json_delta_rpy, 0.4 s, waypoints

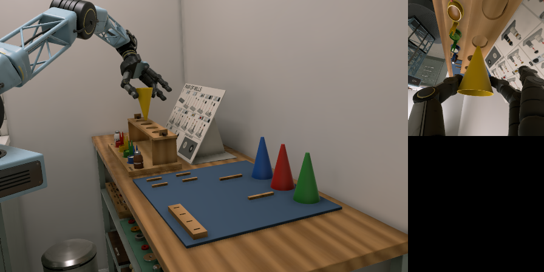R 814 214 252, -24 -61 -75, 95 -30 -6, 52, tips 0 -39 176, 30 99 175, 0 36 178, -30 99 175. Base. Camera -261 -901 411, 78 59 -22, 60 -80 -4

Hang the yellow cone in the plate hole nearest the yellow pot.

{"arm": {"position": {"x": 2.4, "y": 1.4, "z": -49.5}, "rotation": {"roll": -0.8, "pitch": -0.8, "yaw": 0.8}, "grip": 0.25, "thumb": {"thumb_x": 0.0, "thumb_y": 12.6, "thumb_z": -2.6}, "index": {"index_x": 0.0, "index_y": -0.2, "index_z": 0.1}, "middle": {"middle_x": 0.0, "middle_y": -19.4, "middle_z": -4.7}, "ring": {"ring_x": 0.0, "ring_y": -0.2, "ring_z": 0.1}}, "base": {"forward": 0.1, "left": 0.0, "turn_left": 0.0}}
